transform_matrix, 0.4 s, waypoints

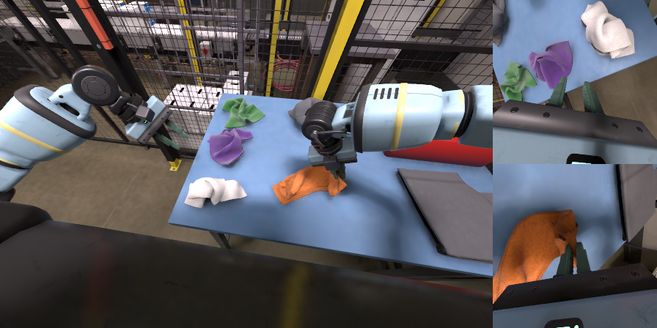R 492 -232 73, -10 -56 -82, -14 -81 57, 8. L 496 259 142, 16 -49 -86, -71 55 -44, 31. Base. Head 8 54. Camera 186 11 501, 57 9 -81, 15 -99 0
right matrix: 0.985 -0.140 -0.104 0.492 -0.174 -0.809 -0.562 -0.232 -0.006 0.571 -0.821 0.073; gripper: 0.008
left matrix: -0.687 -0.710 0.155 0.496 -0.678 0.550 -0.487 0.259 0.260 -0.440 -0.860 0.142; gripper: 0.031
base: 0.000 0.000 0.000
head: 0.148 0.951

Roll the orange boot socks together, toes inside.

right matrix: 0.999 -0.031 -0.019 0.493 -0.035 -0.696 -0.717 -0.218 0.009 0.717 -0.697 0.071
left matrix: -0.687 -0.709 0.155 0.495 -0.678 0.550 -0.487 0.259 0.260 -0.440 -0.859 0.142
head: 0.145 0.951
